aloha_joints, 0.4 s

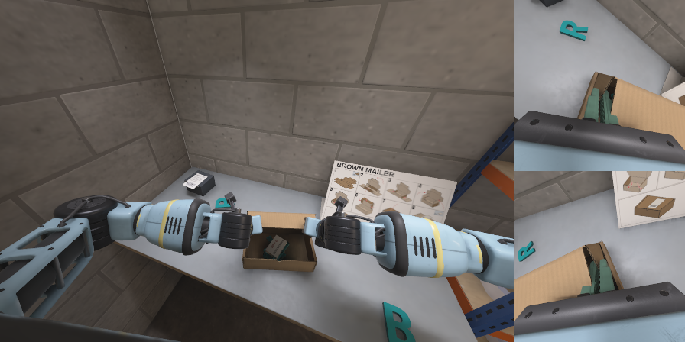R joints 80 40 -95 120 32 -77 98, 468 -141 172, 63 4 -77, -11 -98 -14, 5. L joints 77 30 -93 117 29 -88 104, 456 88 171, 64 1 -77, 19 -97 14, 6. Torso joints 520. Base. Camera 94 10 660, 81 9 -58, 11 -99 0
[1.345, 0.517, -1.616, 2.048, 0.510, -1.531, 1.817, 0.05, 1.400, 0.705, -1.658, 2.093, 0.553, -1.341, 1.705, 0.04, 0.520, 0.000, 0.000, 0.000]

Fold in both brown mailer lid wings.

[1.275, 0.439, -1.780, 2.075, 0.160, -1.668, 2.015, 0.00, 1.277, 0.657, -1.785, 2.155, 0.106, -1.471, 1.923, 0.00, 0.519, 0.000, 0.000, 0.000]
